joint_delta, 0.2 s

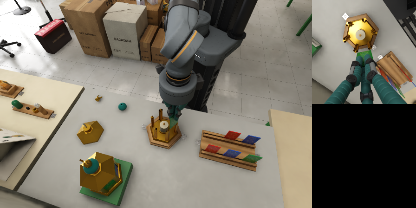R joints -5 -36 25 93 -19 74 -101, 494 264 207, -2 1 -100, -86 -51 1, 7. Torso joints 777. Base. Camera 737 443 718, -37 -42 -83, -73 69 -2

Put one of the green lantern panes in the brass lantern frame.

R503494503514504476509493 B500500500
